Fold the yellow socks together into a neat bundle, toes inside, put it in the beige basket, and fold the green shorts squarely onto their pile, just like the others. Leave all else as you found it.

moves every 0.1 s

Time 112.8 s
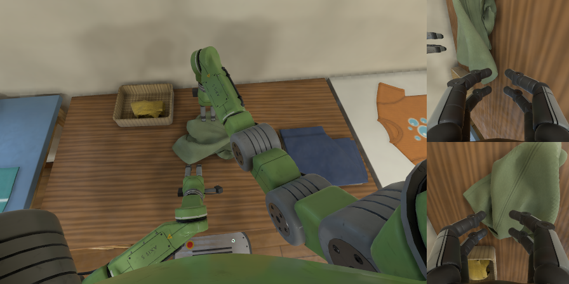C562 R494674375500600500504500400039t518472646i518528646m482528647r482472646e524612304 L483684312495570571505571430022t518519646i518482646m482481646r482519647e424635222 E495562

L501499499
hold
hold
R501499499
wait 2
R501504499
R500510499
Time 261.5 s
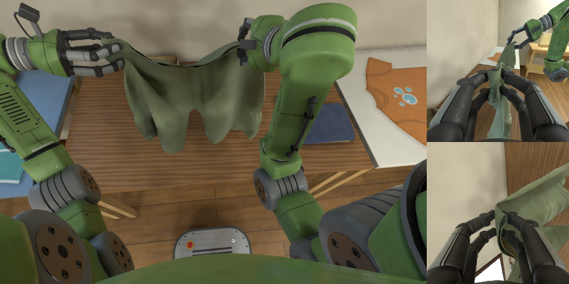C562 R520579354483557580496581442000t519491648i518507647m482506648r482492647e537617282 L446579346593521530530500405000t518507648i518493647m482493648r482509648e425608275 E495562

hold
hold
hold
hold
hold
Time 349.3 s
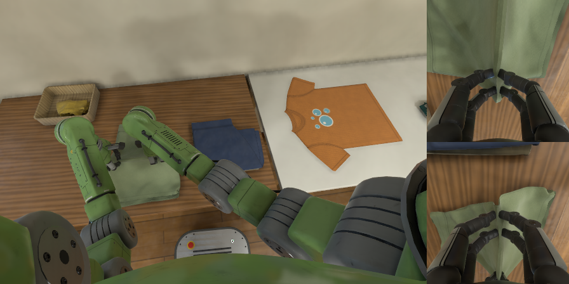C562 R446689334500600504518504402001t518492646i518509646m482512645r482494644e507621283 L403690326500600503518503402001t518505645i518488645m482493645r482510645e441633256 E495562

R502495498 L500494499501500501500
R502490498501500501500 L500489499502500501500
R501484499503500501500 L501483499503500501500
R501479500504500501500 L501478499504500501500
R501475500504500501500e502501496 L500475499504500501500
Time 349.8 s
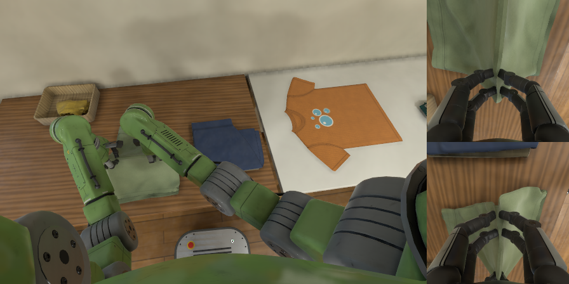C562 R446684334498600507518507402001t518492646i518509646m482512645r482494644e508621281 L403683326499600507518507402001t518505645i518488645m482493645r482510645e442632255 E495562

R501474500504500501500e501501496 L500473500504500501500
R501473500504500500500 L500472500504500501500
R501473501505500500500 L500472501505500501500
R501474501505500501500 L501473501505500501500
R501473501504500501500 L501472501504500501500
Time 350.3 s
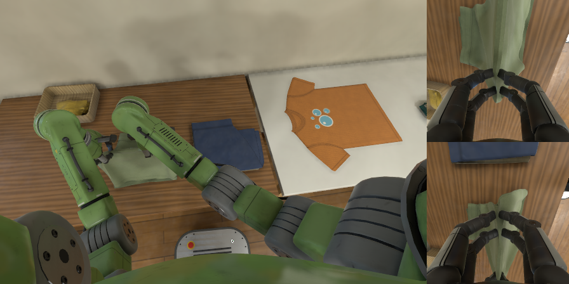C562 R446670335497599515517516403001t518492646i518508646m482512645r482494644e509621279 L403670327497599516517516403000t518505645i518488645m482493645r482509645e442629253 E495562

R502473502504500501500 L501472502504500501500
R502474502504500501500 L502473503504500501500
R503473503504500501500 L503473504504500501500
R503473504505500500500 L503473504505500500500e498495503
R504474505505500500500 L503473505505500500500e497497505
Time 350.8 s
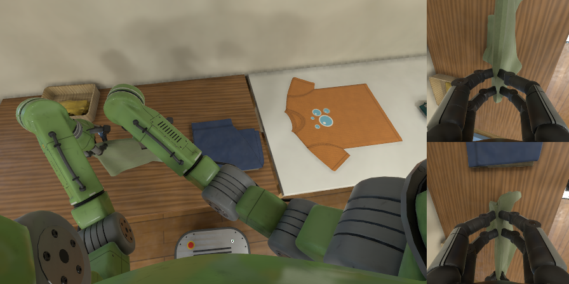C562 R447656337496597523517524404001t518492646i518508646m482512645r482494644e509618278 L403656329496597523517524404000t518505645i518488645m482493645r482509645e442626254 E495562

R504474505504500501500 L504473506504500501500e498495506
R505474506504500501500e500495501 L504474507504500501500e498491505
R506474507504500501500 L505474507505500501500
R506477507504500501500 L505476507504500501500
R505478507504500500500 L504478506504500501500
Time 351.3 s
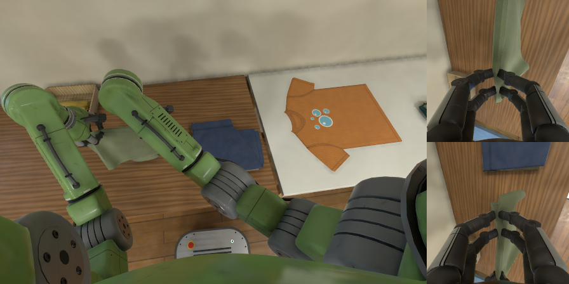C562 R448644341494595530517531406000t518492646i518508646m482512645r482494644e508616279 L405644334494595531517531406000t518504645i518488645m482493645r482509645e441622256 E495562

R505483505503500500500 L504483505
R503488503i500463475 L503488503502500500500
R503494501501500500500 L502493501
R502497500501500500500
hold
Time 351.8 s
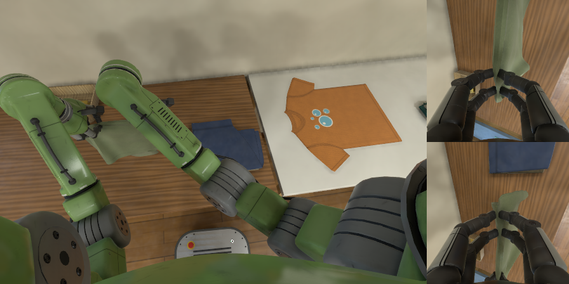C562 R449638343494594533517534407000t518492646i518508646m482512645r482494644e508614280 L406638336494594533516534407000t518504645i518488645m482493645r482509645e441620257 E495562

hold
hold
hold
hold
hold
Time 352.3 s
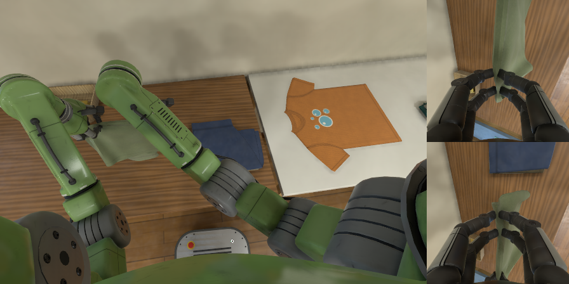C562 R449639343494594533517534407000t518492646i518508646m482512645r482494644e508614280 L406638336494594533517534407000t518504645i518488645m482493645r482509645e441620257 E495562

hold
hold
hold
hold
hold
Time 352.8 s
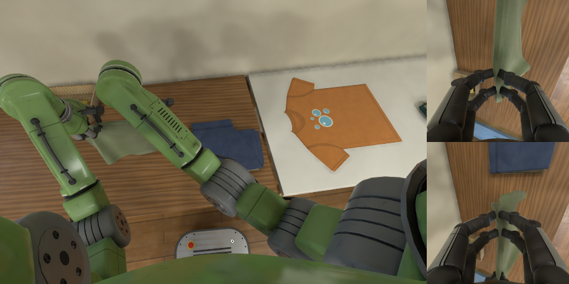C562 R449639343494594533517534407000t518492646i518508646m482512645r482494644e508614280 L406638336494594533517534407000t518504645i518488645m482493645r482509645e441620257 E495562

hold
hold
hold
hold
hold
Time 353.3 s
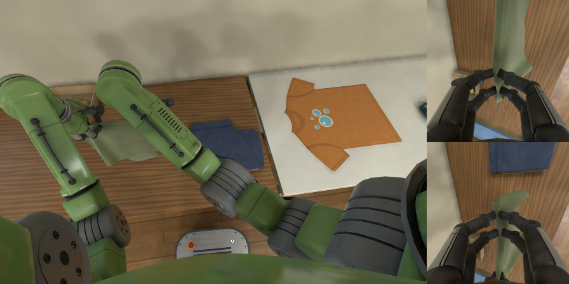C562 R449639343494594533517534407000t518492646i518508646m482512645r482494644e508614280 L406638336494594533517534407000t518504645i518488645m482493645r482509645e441620257 E495562

hold
hold
hold
hold
hold
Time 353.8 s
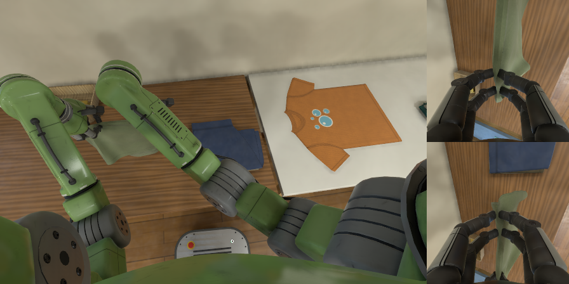C562 R449639343494594533517534407000t518492646i518508646m482512645r482494644e508614280 L406638336494594533517534407000t518504645i518488645m482493645r482509645e441620257 E495562

hold
hold
hold
R502499499
R505499501 L504498501
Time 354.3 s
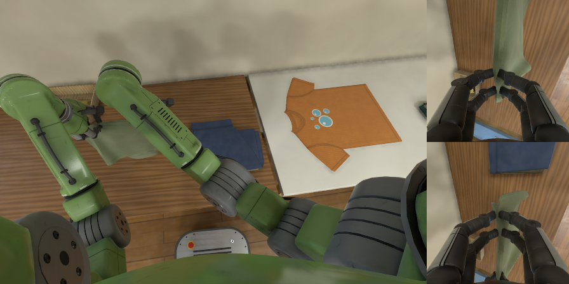C562 R449639343494594533517534407000t518492646i518508646m482512645r482494644e508614280 L406638336494594533517534407000t518504645i518488645m482493645r482509645e441620257 E495562

R508498503 L508498503501500500500
R512498505501500500500 L512498506
R516498507502500501500 L515498508501500501500
R520497510 L519498510502500501500
R523497513502500500500 L522497512
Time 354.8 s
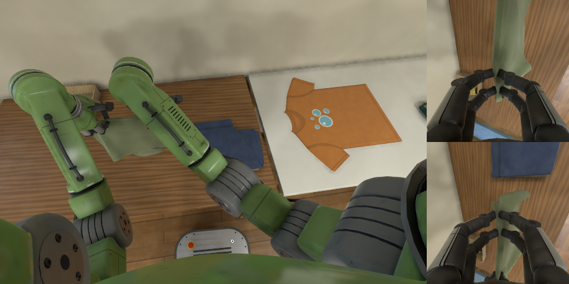C562 R455638346493594535516535408000t518492646i518508646m482512645r482494644e512616281 L411638339494594534516535408000t518504645i518488645m482493645r482509645e442621258 E495562

R525497515 L525497515502501500500
R526498516502501500500 L526497516502501500500
R527498516 L526498517502500500500
R527498516502500501500 L526498517502500500500
R527498516502500501500 L527498517503500500500e505503510
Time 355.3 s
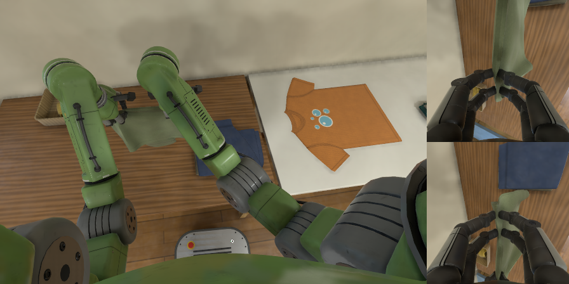C562 R469637356493592538516538409000t518492646i518508646m482512645r482494644e518618283 L425638349494593537516538409000t518504645i518488645m482493645r482509645e445620262 E495562

R527499517502500500500e506504504 L527498516e505504512
R526499517502500500500e510504506 L526497517502500501500e503501509
R526498517502500500500e506501504 L525497518503501501500e506499512
R526499517502500500500e506500503 L525499518e506501513
R526498517503500501500 L525498518502500500500
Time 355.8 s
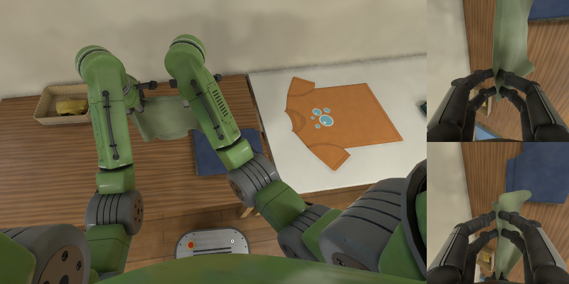C562 R482636366493591540516541410000t518492646i518508646m482512645r482494644e523618285 L438636359493591540515541410000t518504645i518488645m482493645r482509645e448619268 E495562

R526499518 L525498518503500500500
R526499518502501500500 L525499518
R525498518502501500500 L524499518502500500500
R524499518502500500500 L524499519502500500500
R524500518502500500500 L524499519
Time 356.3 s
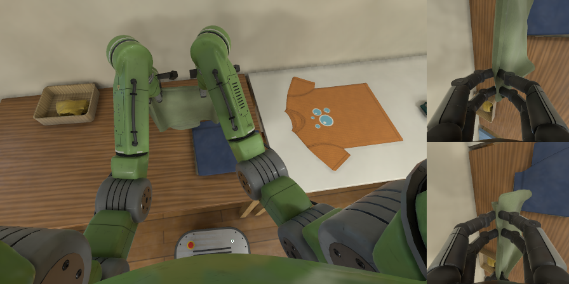C562 R495636376493590543515544411000t518492646i518508646m482512645r482495644e528618289 L451636369493590543515544411000t518504645i518488645m482493645r482509645e452618275 E495562

R524499519 L524499519502501500500
R524499519502500500500 L523499519503501500500
R524500519502500500500 L523500519
R524500519502500501500 L523500519502500500500
R523500519502501501500 L522500520
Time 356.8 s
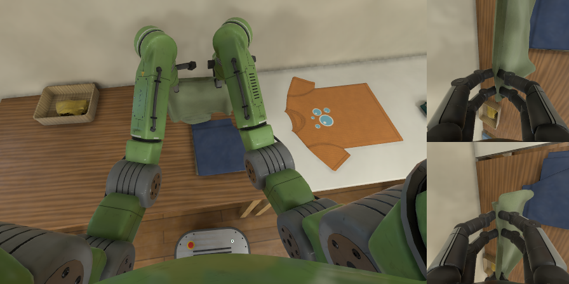C562 R507636387492589545515546412000t518492646i518508646m482512645r482495644e533618294 L464636380493589545514546412000t518504645i518488645m482493645r482509645e457615283 E495562

R523500519502501500500 L522500520502500500500
R523501519502500500500 L522500521
R523501520502500500500 L522501521502500500500
R522501520502500500500 L521501520503500500500
R520500519502500500500 L519501519
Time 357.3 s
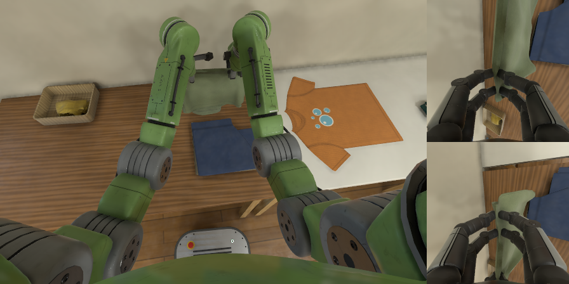C563 R518638398492588547514548413000t518492646i518508646m482512645r482495644e537616300 L475637391492588547514547413000t518504645i518488645m482493645r482509645e463610292 E495562

R518500517502500500500 L518500517502501500500
R515500514 L515500515
R513500511 L512500512
R509499508502501500500 L508500508502500500500
R507499505 L505499506
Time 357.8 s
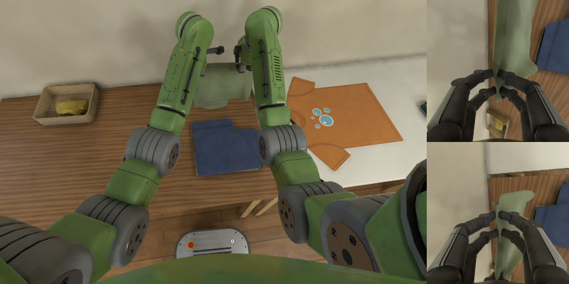C563 R527639407492587549514549414000t518492646i518508646m482512645r482495644e540614305 L483638400492587549514550414000t518504645i518488645m482493645r482509645e467606297 E495562

R503498502 L502499502
hold
R499499498
hold
hold
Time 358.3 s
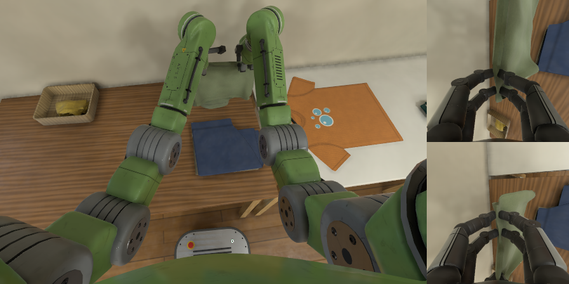C563 R528639408493587549513550414000t518492646i518508646m482512645r482495644e541614305 L484638401492587550514550415000t518504645i518488645m482493645r482509645e467605298 E495562

hold
hold
hold
hold
hold
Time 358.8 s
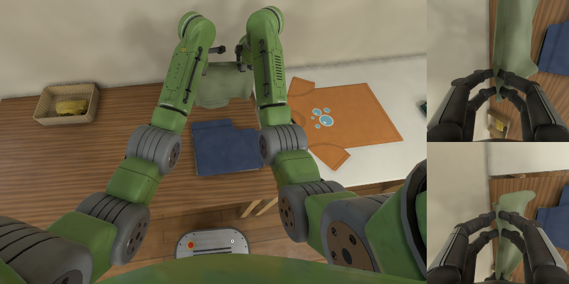C563 R528639408493587549513550414000t518492646i518508646m482512645r482495644e541614305 L484638401492587550514550415000t518504645i518488645m482493645r482509645e467605298 E495562

hold
hold
hold
hold
hold
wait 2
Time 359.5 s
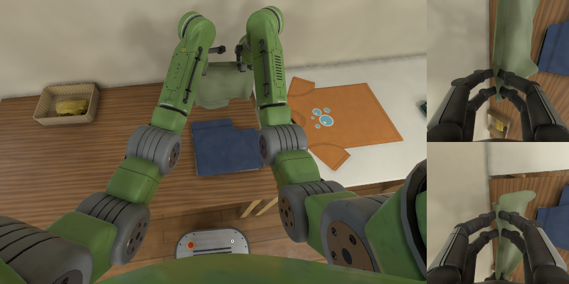C563 R528639408493587549513550414000t518492646i518508646m482512645r482495644e541614305 L484638401492587550514550415000t518504645i518488645m482493645r482509645e467605298 E495562

hold
hold
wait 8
R500501498 L499501498
R500503498 L499504498
R500506498 L499507498
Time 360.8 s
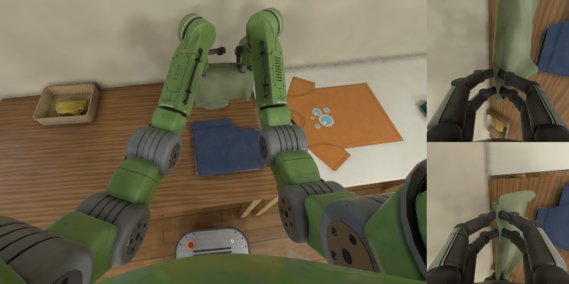C563 R528640408493587549513550414000t518492646i518508646m482512645r482495644e541614305 L484640401492587549514550415000t518504645i518488645m482493645r482509645e467606298 E495562

R500508498501500501500 L499508498501500500500
R500511498 L499511498
R500513497501500500500 L500513497501500500500
R500515496502499500500 L500515496502500500500
R500517495 L499517495
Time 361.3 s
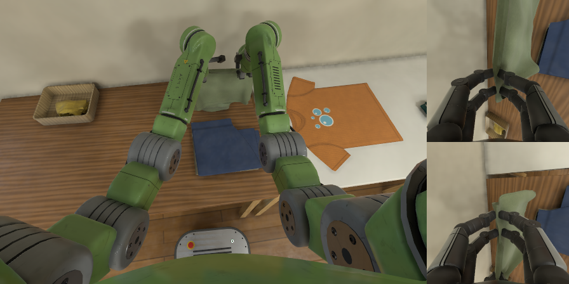C563 R528647407492586551514551415000t518492646i518508646m482512645r482495644e541618302 L484647400492586551513552415000t518504645i518488645m482493645r482509645e467609296 E495562

R501517494 L500517494
R501517494501500500500 L500517494501500500500
R500517494502500500500 L500517494502500501500
R500517494 L500517493
R501517492 L500518492501500500500
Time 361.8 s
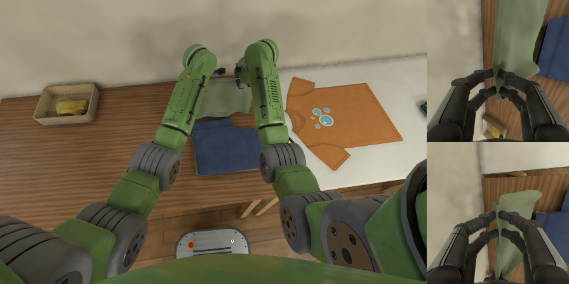C563 R528656405492585552514553416000t518492646i518508646m482512645r482495644e542623297 L485656398491585552513553416000t518504645i518488645m482493645r482509645e466615292 E495562

R501517491501500500500 L500518491
R502517489 L501517489501500500500
R502515488501500500500 L501515488
R502512487 L501513487501500500500
R501510486501500501500 L501511486501500500500
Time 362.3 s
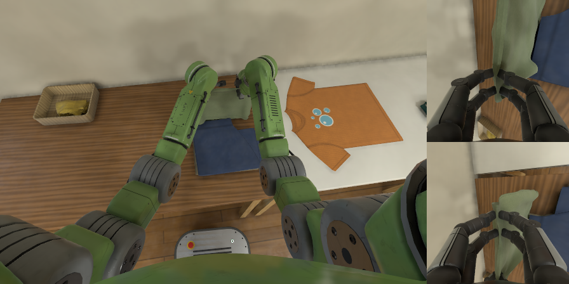C562 R529666399491584553514554417000t518492646i518508646m482512645r482494644e543628291 L486665392492584553513554417000t518504645i518488645m482493645r482509645e465620287 E495562

R502508485 L501508485
R502508483501500500500 L501507483501500500500
R503506482 L502507481
R503506480501500500500 L502506480501500500500
R503505479 L502505480
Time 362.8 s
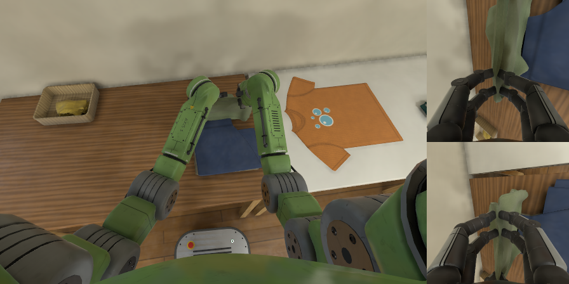C562 R530670390491583554513555418000t518492646i518508646m482512645r482494644e544633282 L487670384492583555513555418000t518504645i518488645m482493645r482509645e464625278 E495562

R503504479501500500500 L502504479501500500500
R503502480 L503502480
R503501480 L502502480
R503501481 L502501481
R503501481 L502501481
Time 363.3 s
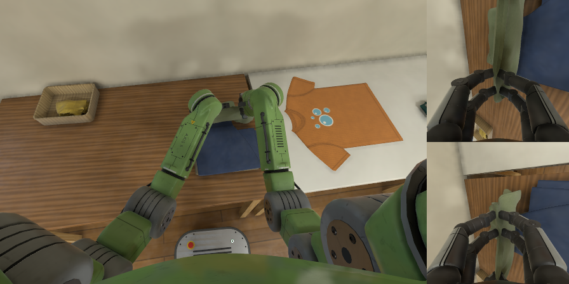C562 R532671380491583555513556418000t518492646i518508646m482512645r482494644e545636272 L489671374492583555513556418000t518504645i518488645m482493645r482509645e462629270 E495562

R503501481501500500500 L502501481
R503501480 L502501480501500500500
R503500480 L502501480
R503500480 L502500480
R503500481 L503499481
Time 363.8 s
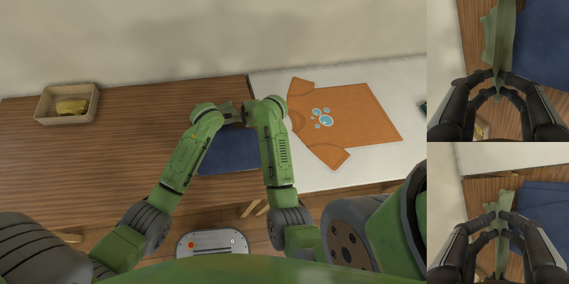C562 R534672370491582556513557419000t518492646i518508646m482512645r482494644e546638261 L490672364492582556513557419000t518504645i518488645m482493645r482509645e460631262 E495562

R502500481 L503500481
R502500482501500501500 L502501482
R502500484 L502500484501500501500
R502499486 L501499486
R501499488 L501499488
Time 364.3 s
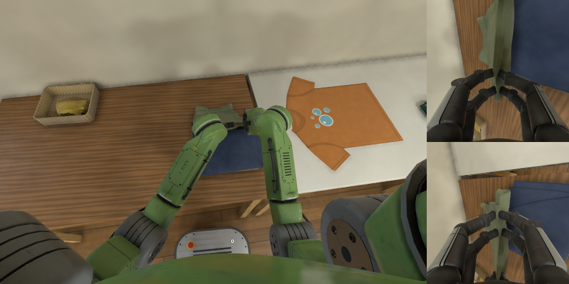C562 R535672363491582557513557419000t518492646i518508646m482512645r482495644e547639253 L491672356491582557512557419000t518504645i518488645m482493645r482509645e458633255 E495562

R501499491 L501499491
R501499493 L500499493
hold
hold
R500499499
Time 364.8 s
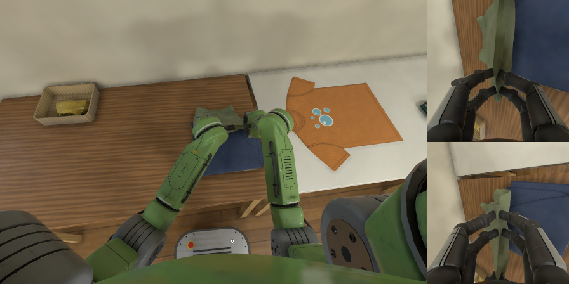C562 R535672360491582556513557419000t518492646i518508646m482512645r482495644e547639250 L492672354491582557512557419000t518504645i518488645m482493645r482509645e457633253 E495562

hold
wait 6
R500500496 L500501495
R500501493 L500502492
R501503488501500500500 L500503489
R501505485 L501504486501500500500
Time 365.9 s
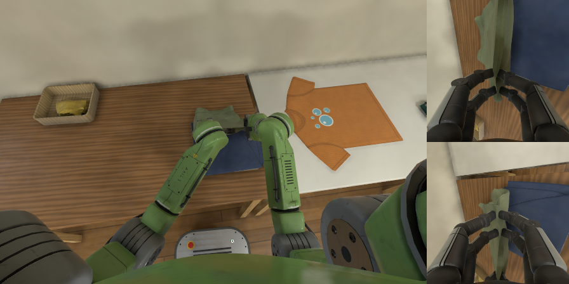C562 R536674357491582557512558419000t518492646i518508646m482512645r482495644e547639247 L492673350491582557512557419000t518504645i518488645m482493645r482509645e456633251 E495562

R501507484 L501507484
R501508484 L501508484501499500500
R502508484501500500500 L501509484
R502509485 L501509485501500500500
R501510486 L500510486
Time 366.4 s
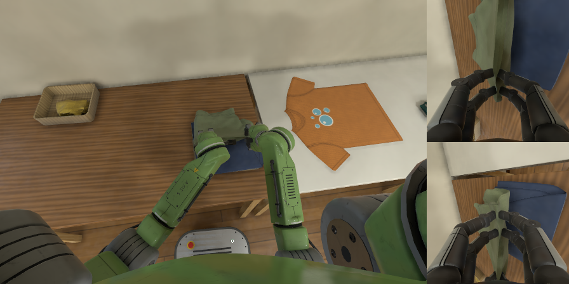C562 R536678350491581558512558420000t518492646i518508646m482512645r482494644e548639238 L493678343491581558512559420000t518504645i518488645m482493645r482509645e453635246 E495562

R501510486 L501510486
R501511486 L501510486
R501511487501500500500 L501511487
R501511487 L500512487
R501512487 L500513487
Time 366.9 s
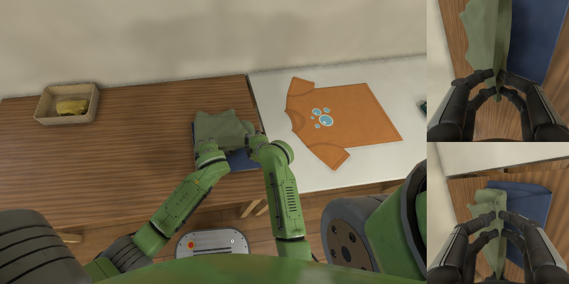C562 R537685343491581558512559420000t518492646i518508646m482512645r482494644e549639231 L493685336491581558512559420000t518504645i518488645m482493645r482509645e450636242 E495562

R501513488 L501513488
R501514488 L501513489
R501513490 L501513490
R501512491 L500513491
R501510492 L500510493
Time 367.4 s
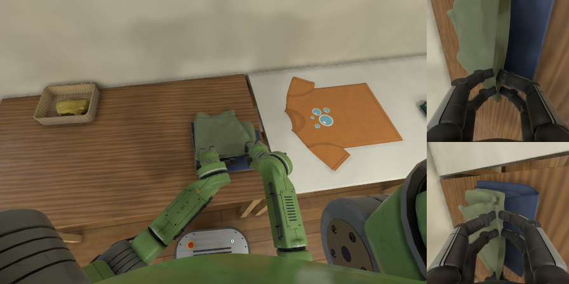C562 R537691339491581558512559420000t518492646i518508646m482512645r482494644e549638226 L494691332491581558512559420000t518504645i518488645m482493645r482509645e448637239 E495562

R501507495e500498496 L500507494e497505497
R500503497
hold
R500499499
hold
L499500499
R500500497 L500501497
